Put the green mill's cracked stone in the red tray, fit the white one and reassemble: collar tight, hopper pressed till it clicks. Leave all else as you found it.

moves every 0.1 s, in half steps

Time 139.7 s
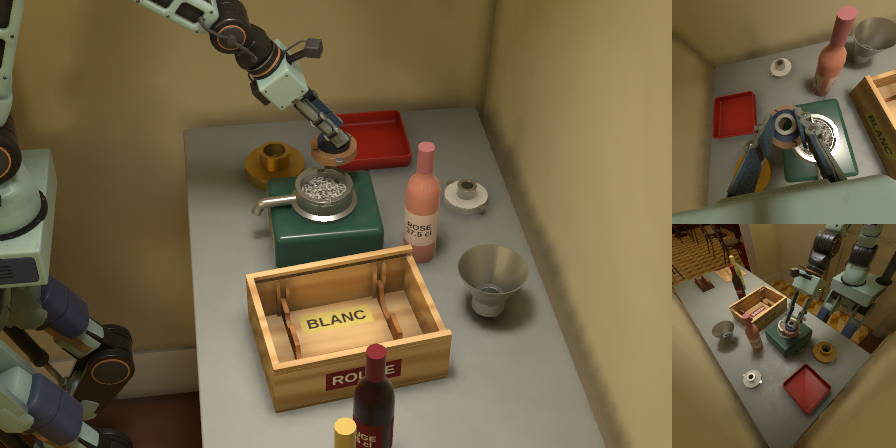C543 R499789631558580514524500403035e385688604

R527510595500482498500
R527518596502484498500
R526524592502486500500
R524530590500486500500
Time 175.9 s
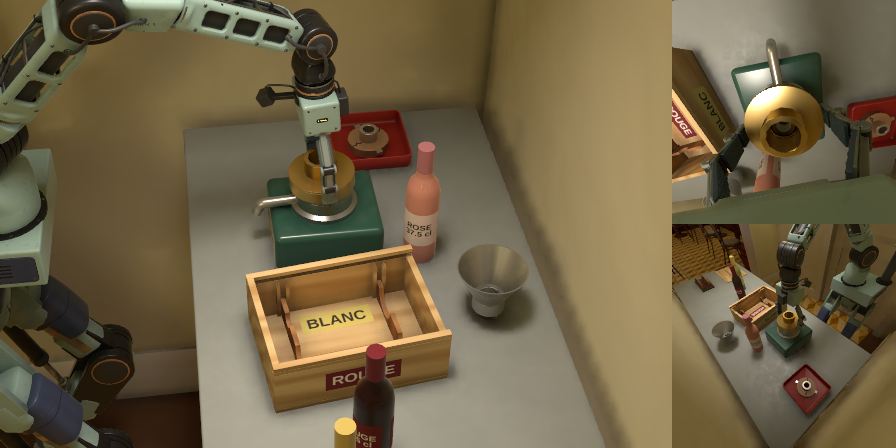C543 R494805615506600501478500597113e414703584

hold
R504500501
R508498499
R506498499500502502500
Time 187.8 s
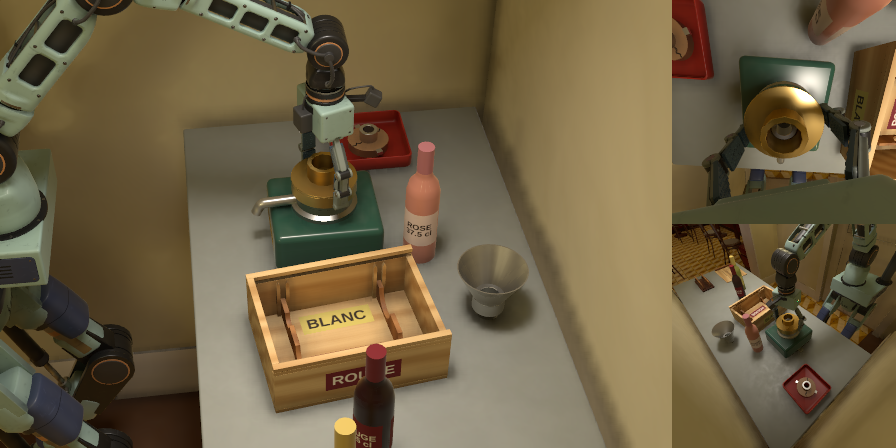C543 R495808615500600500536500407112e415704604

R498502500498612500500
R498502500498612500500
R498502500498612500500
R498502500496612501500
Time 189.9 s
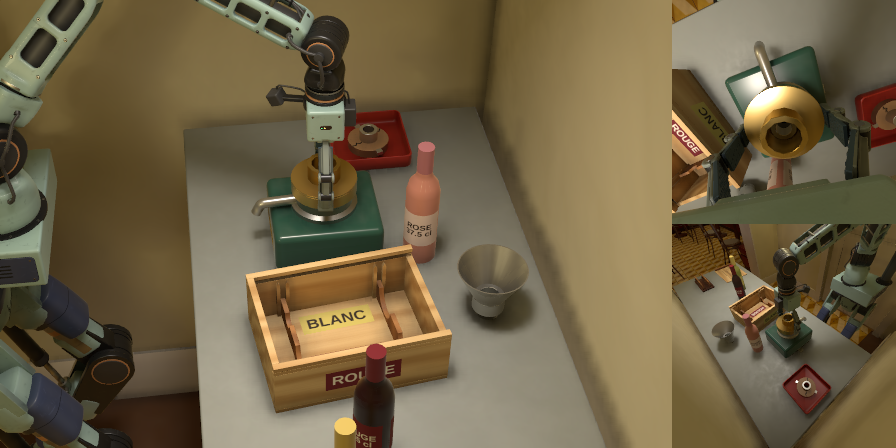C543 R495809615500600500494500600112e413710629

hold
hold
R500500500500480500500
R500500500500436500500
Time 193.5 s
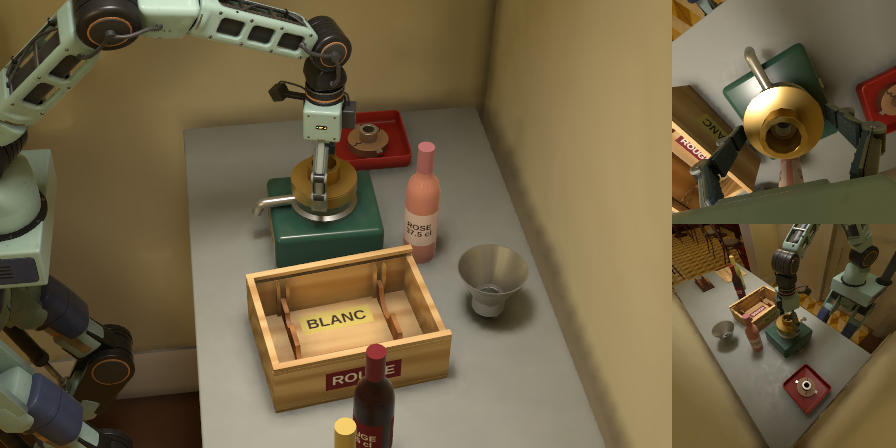C543 R495809615500600500509500600127e419707586

R500500500500502500460
R500500500500500500460
R500500500500500500460
R500500500500500500490
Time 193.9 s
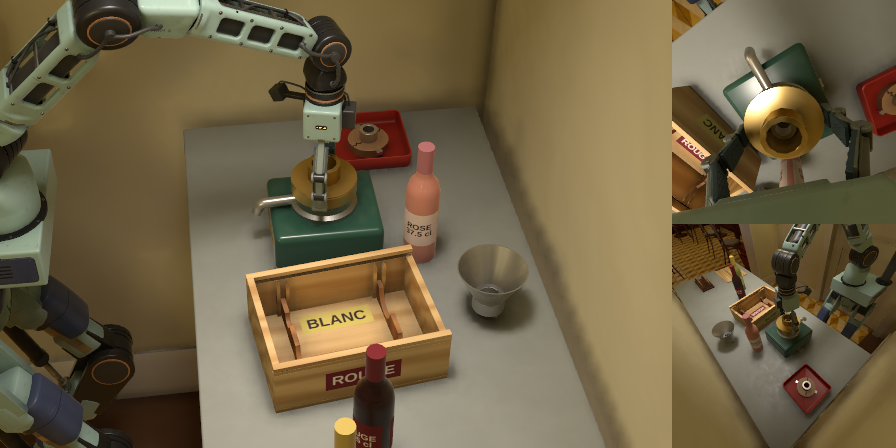C543 R495809615500600499510501600113e419707587

R500500500500500500490
R500500500500518500490
R500502500500562500500
R500502500500600500500
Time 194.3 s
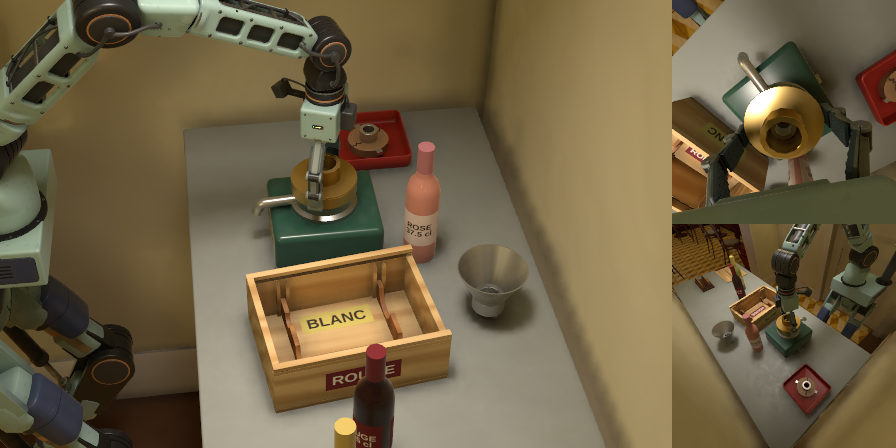C543 R495809615500600500531500595113e418706588

R500502500498612500500
R500502500498612500500
R500502500498612500500
R500502500498614502500
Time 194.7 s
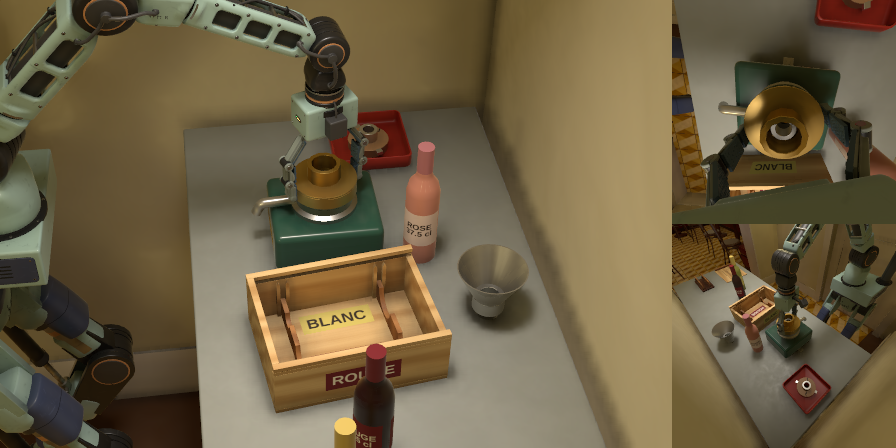C543 R495809615500600500592500538113e417705594

R500502500498614502500
R500502500498612502500
R498502500498614502500
R498502500498614502500
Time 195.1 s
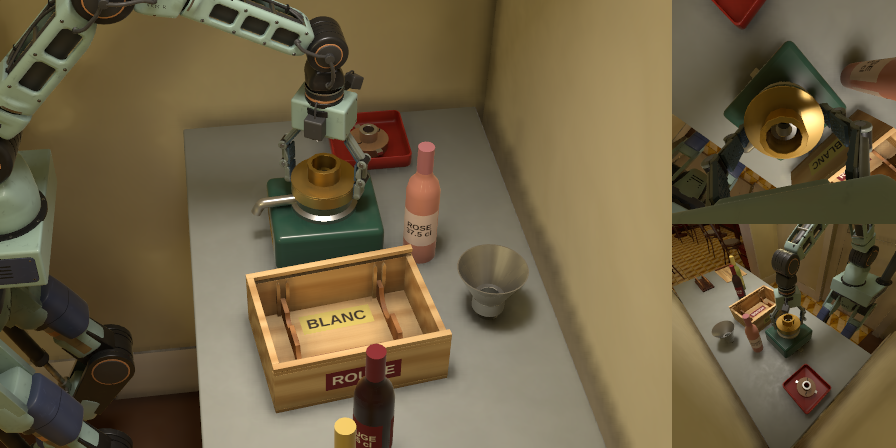C543 R495809615500600500589500454113e416704600

R498502500498614502500
R498502500498612502500
R498502500498614502500
R498502500498612502500
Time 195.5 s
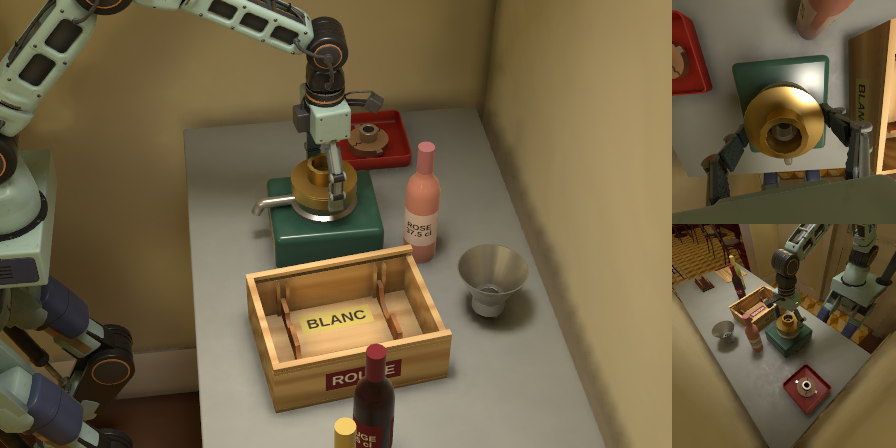C543 R495809615500600500521500402113e415704605

R498502500498614502500
R498502500498612502500
R498502500496612501500
R498502502496612501500
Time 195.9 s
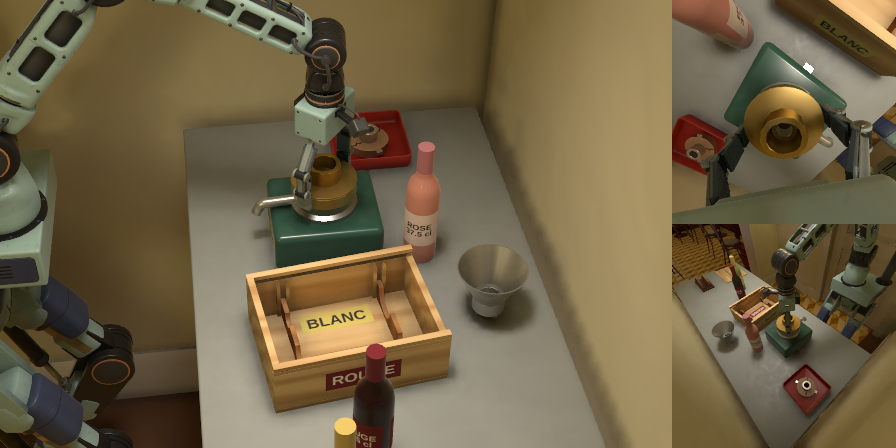C543 R495809615500600501439501421113e414704611

R498502502496614501500
R498502502496612501500
R498502502497614504500
R500502502497612504500
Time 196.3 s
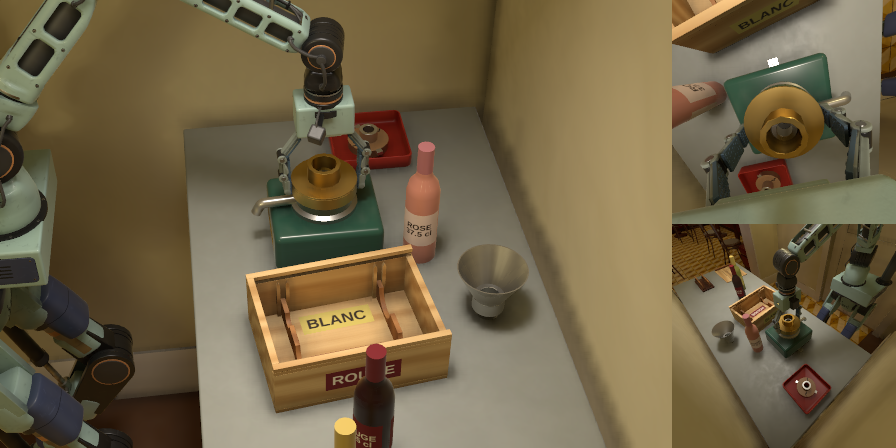C543 R495809615501600500400501497113e413705617

R500502502497612504500
R500502502499612504500
R500502500500614502500
R500502500500604502500e504516533
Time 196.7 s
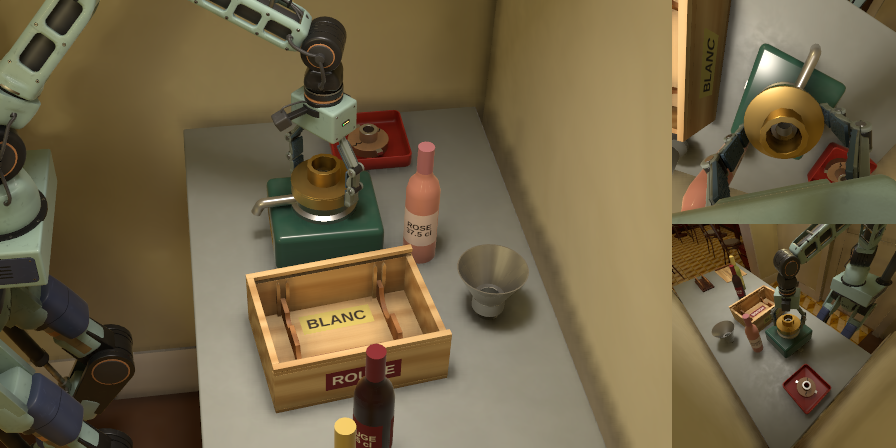C543 R495809615500600499432501574113e413707624

R500502500500580502500
R500502500500556500500
R500502500500540500500
R500502500500532500500
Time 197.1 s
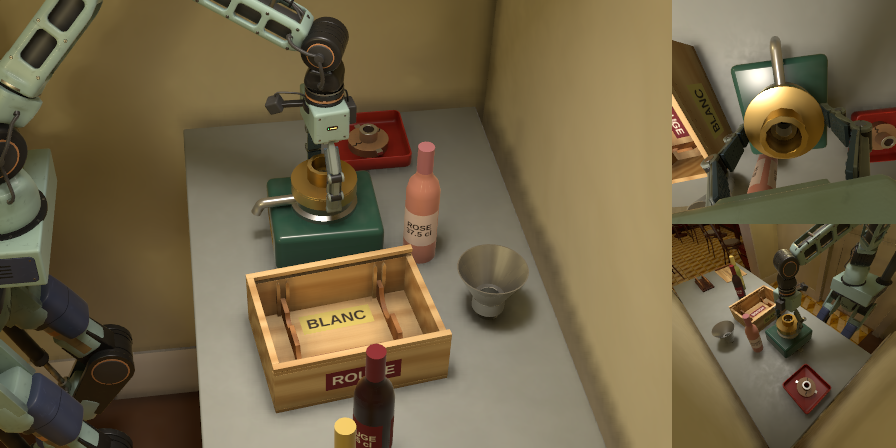C543 R495809615500600499475501597113e413709628

R500502500500522500500
R500502500500516500500
R500502500500516500500
R500502500500516500500
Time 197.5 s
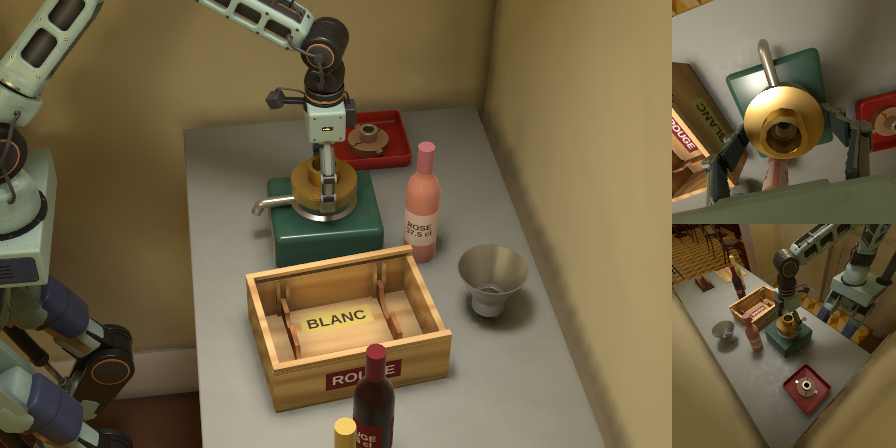C543 R495809615500600500490500599113e413710629

R500502500500516500500
R500502500500518500500
R500502500500522500500
R500502500500522500500
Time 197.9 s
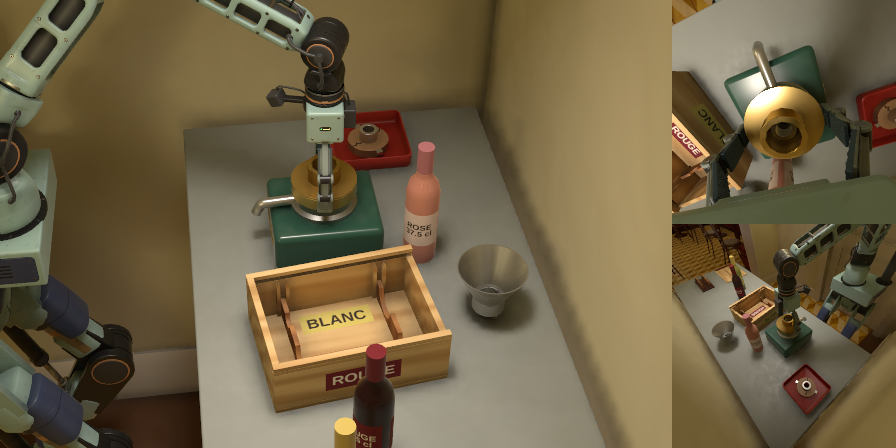C543 R495809615500600500497500600113e413710630

R500500500500496500500
hold
hold
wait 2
R500500500500494500525
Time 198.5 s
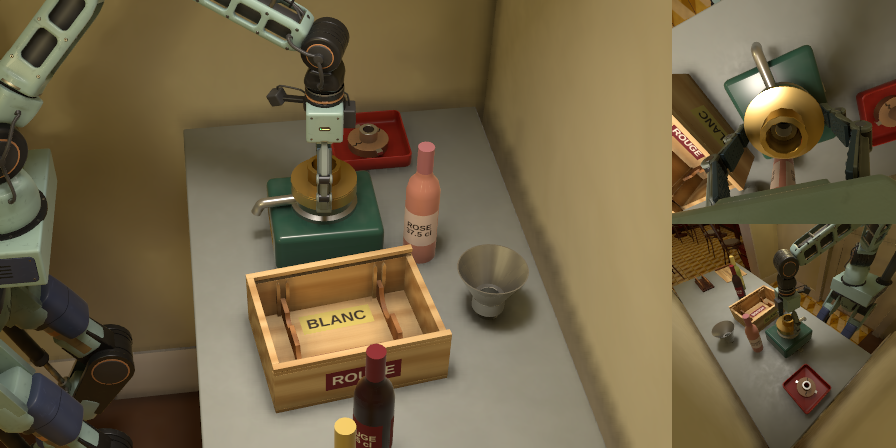C543 R495809615500600500498500600114e413710630

hold
hold
hold
hold
hold
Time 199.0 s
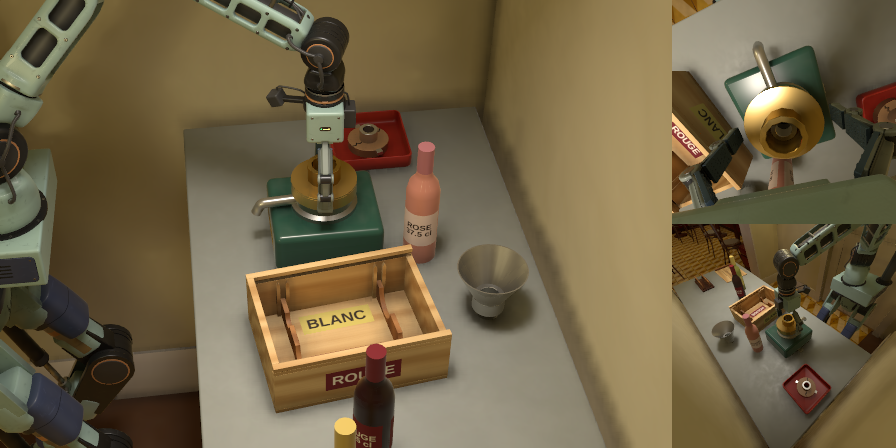C543 R495809615500600500495500600138e413710630

R500496500
R500482500
R500468500
R500458500
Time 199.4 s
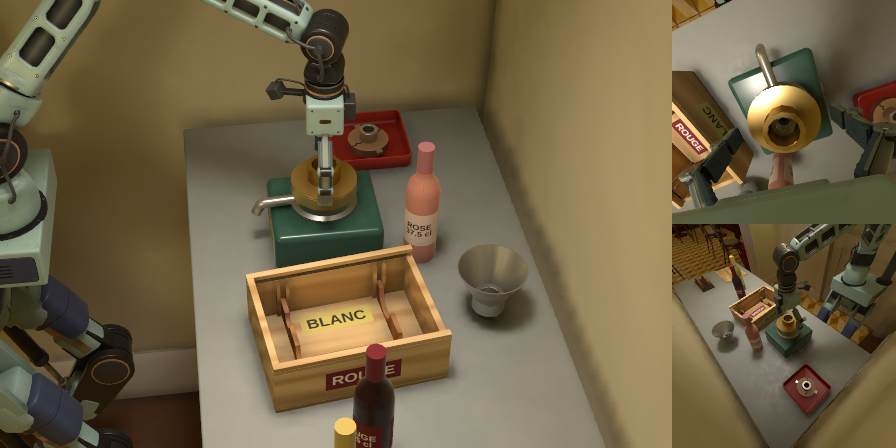C543 R494805615500600500495500600138e412709629

R507452495500494498500
R521450488501480496500
R537450474499462492500
R556450460498440487500
